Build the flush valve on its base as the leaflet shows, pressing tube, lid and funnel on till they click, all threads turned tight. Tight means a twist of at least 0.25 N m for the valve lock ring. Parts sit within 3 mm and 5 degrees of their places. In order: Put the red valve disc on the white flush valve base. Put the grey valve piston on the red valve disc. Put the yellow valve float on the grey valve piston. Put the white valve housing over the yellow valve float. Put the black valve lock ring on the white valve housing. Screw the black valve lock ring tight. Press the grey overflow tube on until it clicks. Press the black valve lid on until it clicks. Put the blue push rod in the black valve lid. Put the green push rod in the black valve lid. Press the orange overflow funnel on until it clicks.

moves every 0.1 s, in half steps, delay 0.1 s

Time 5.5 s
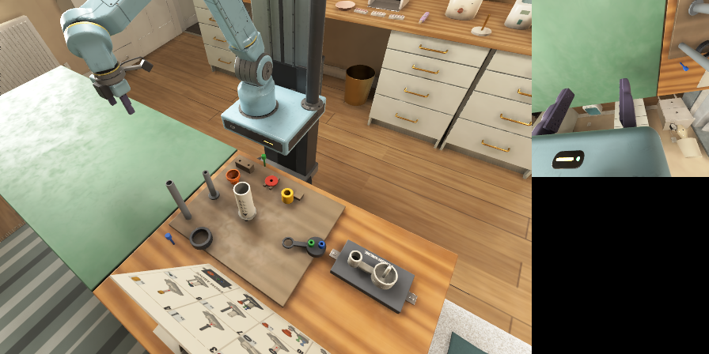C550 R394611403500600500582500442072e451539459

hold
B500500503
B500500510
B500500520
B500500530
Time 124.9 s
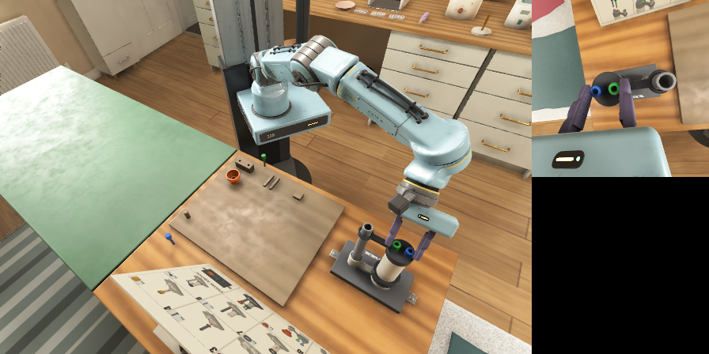C550 R546632309462574445418501558041e518587403

R502496500
R502494500
hold
hold
R500498500
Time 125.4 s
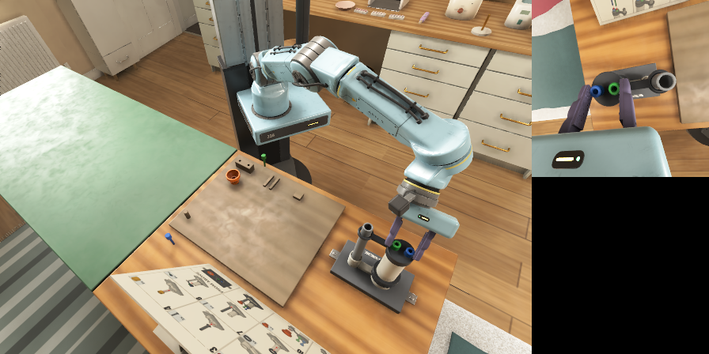C550 R546632309462575446418500558041e518587403

R500500500500500502510
R500502500
hold
hold
hold
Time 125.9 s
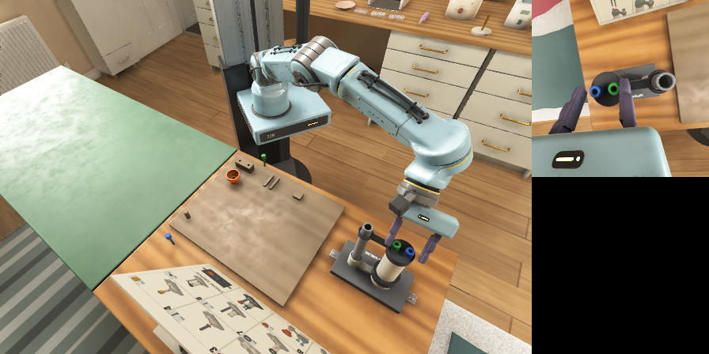C550 R546632309461575446419499558051e519587403

hold
R500502500
R499500502
R497488503
R494474501
R484468504
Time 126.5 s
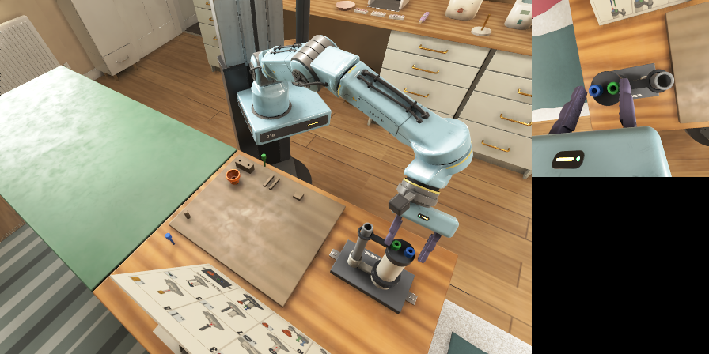C550 R546631310461575446418499558051e518586404

R469470510
R438476518500506500500
R413480524498510500477e431442519
R396490528498516500500
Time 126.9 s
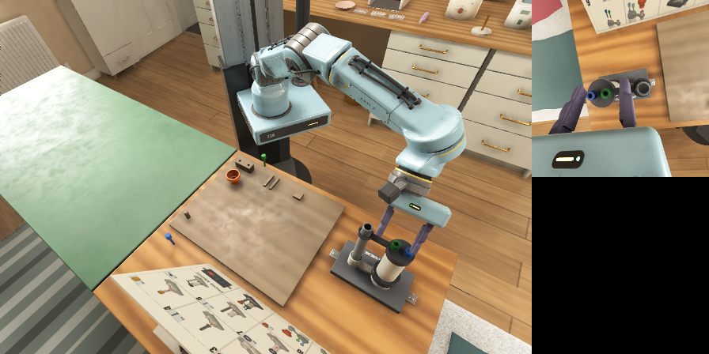C550 R540625311461575446419499558051e512579406

R392496531498518500500
R392504531499520502500
R392508531499520502500
R394514531499518502500e443470520
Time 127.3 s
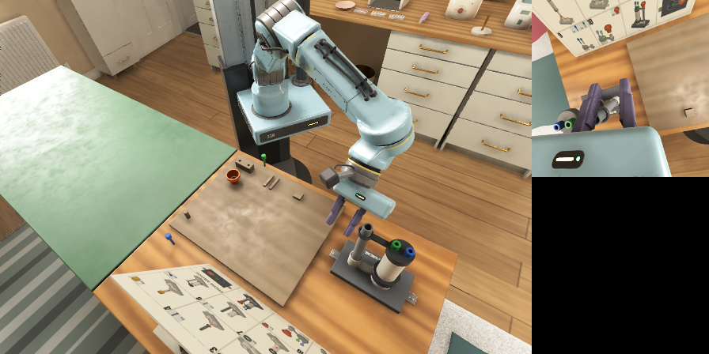C550 R514623318453573451428500569028e498567412

R394516531499518502500
R394520529499520502500
R396524528499520502500
R396528528499520502500
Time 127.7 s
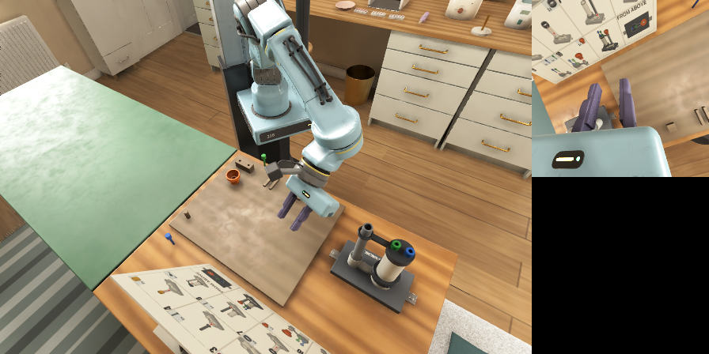C550 R491627325445572457438500579028e486561416

R395532526499520502500e456498507
R397534526499518502500e456502505
R400538527499518502500e459504502
R401540525499520502500
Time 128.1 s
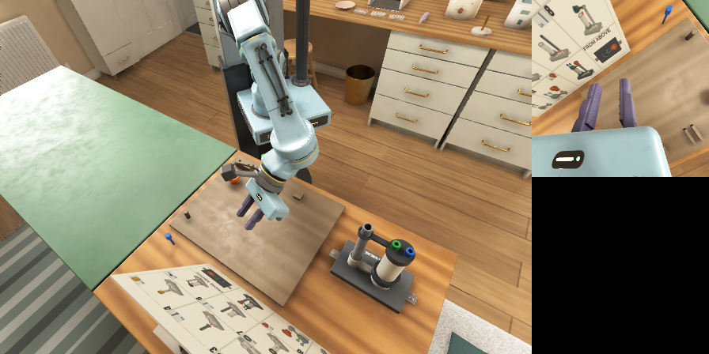C550 R468634331438570465451500587028e477561418

R401544523499520502500
R401550523499518504500
R404550522499518504500
R408554519499518502500e457530484
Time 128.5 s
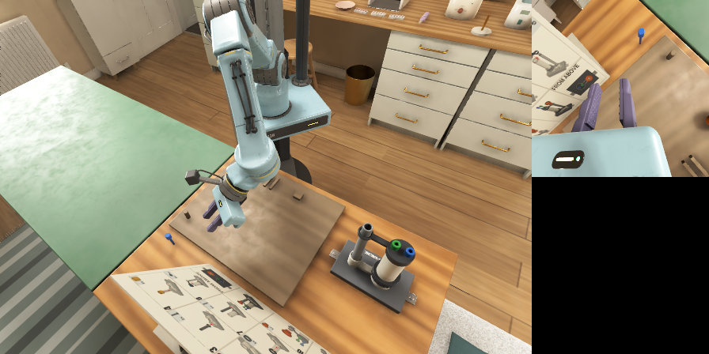C550 R445644336432568474464500593028e469563417

R411554516499516502500
R430546509
R451536504500504500500
R471524501
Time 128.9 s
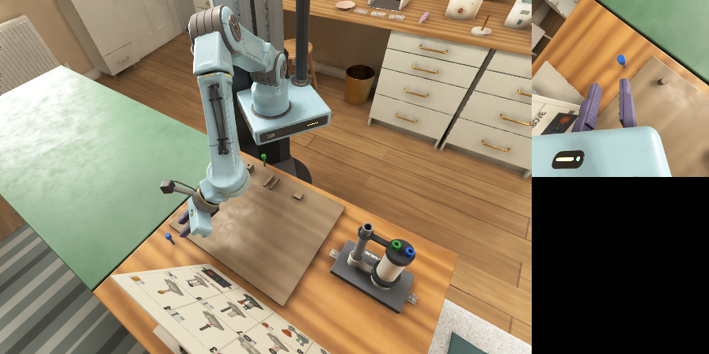C550 R427655339428567481474500597028e461570414

R485512498
R494504500
hold
R500500500
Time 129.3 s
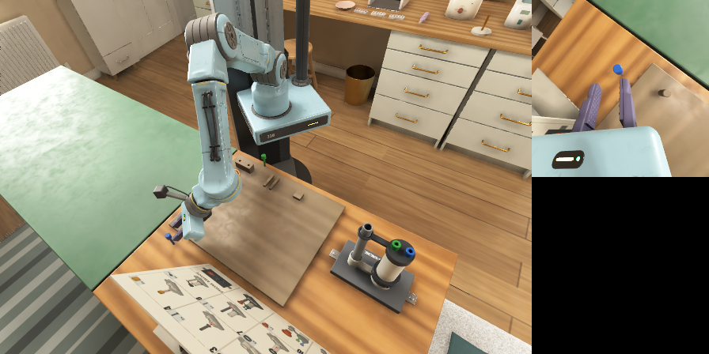C550 R423658339428567482475500597028e458572412

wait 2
R492506502
R481514505
R469526501
R464530497
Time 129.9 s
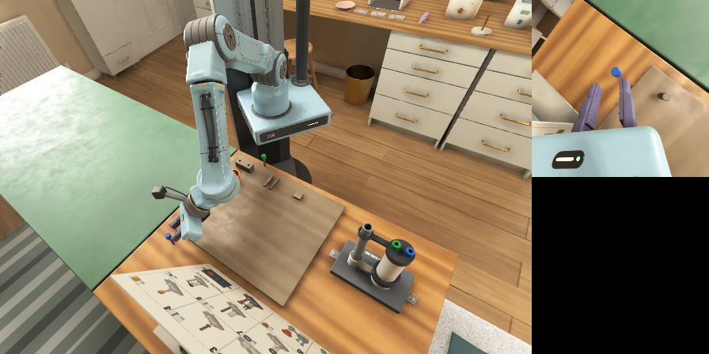C550 R421660340428567482475500597028e457573412

R470526495
R480518495
R493508496
R498504499
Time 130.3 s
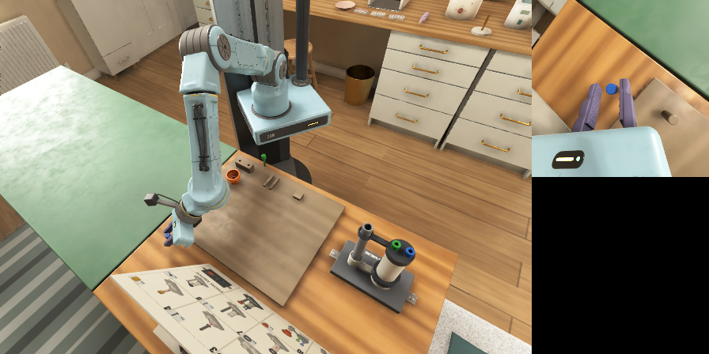C550 R414665339428567482475500597028e454577410

hold
R500500500500500500472
hold
hold
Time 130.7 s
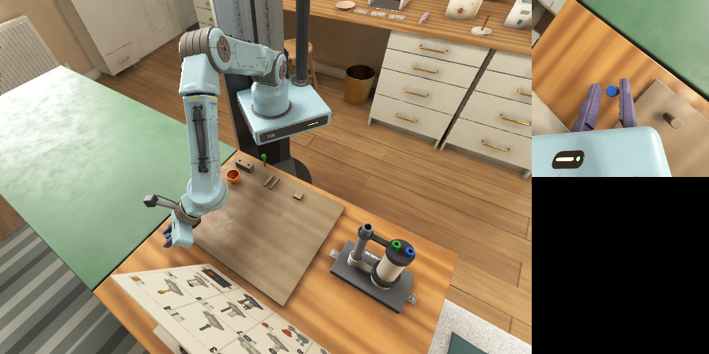C550 R414666339428567482475500597027e454578410

hold
hold
hold
hold
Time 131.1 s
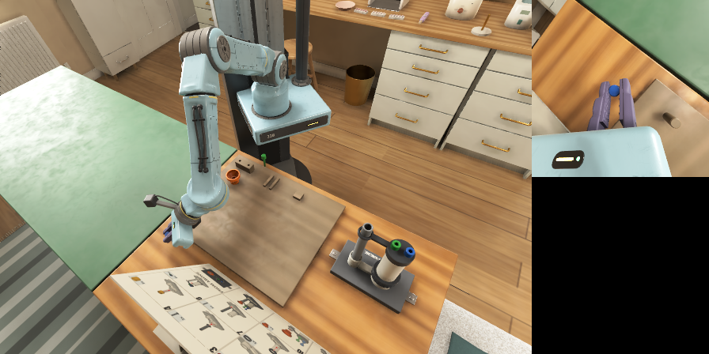C550 R414666339428567482475500597013e454578410

hold
R500486500
R504470499e499486511
R525456494500498500500e510476514
R548448488500494500500e526470512
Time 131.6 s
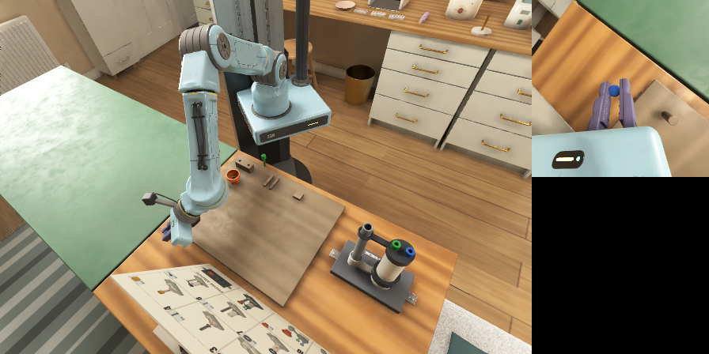C550 R414663339428567482475500597013e454576411

R574444481500488500500e536466514
R587448476500482500500e540468513
R595454474500478500500e542470510
R598456473500476500500e540474511
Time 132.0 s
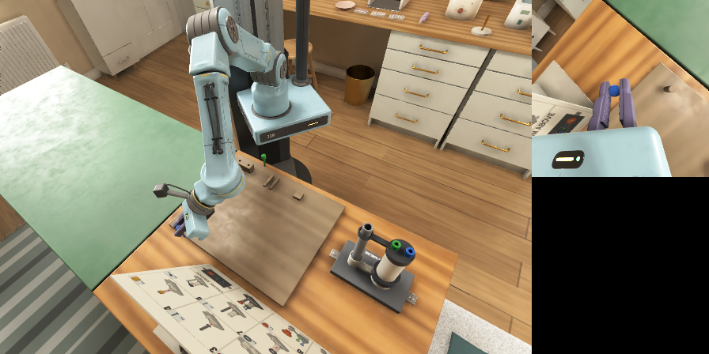C550 R429651335430567475466500594013e461569414

R600458473500474500500e537478509
R600462473500474500500
R600462473500474500500
R603464474500474500500
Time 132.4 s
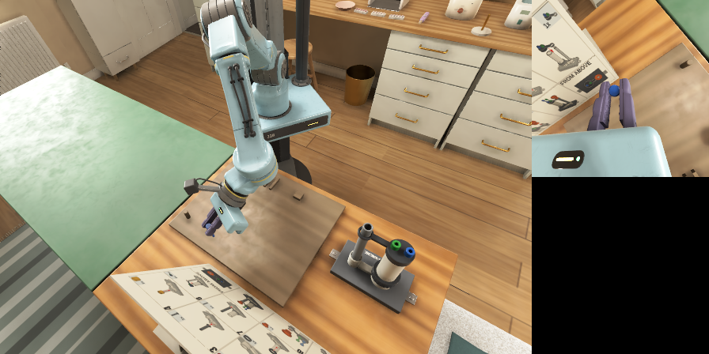C550 R451642329436567462449500586013e470564416

R602464472500474500500
R604466472500474500500e531496499
R602468472500476500500e528500497
R603468474500476500500
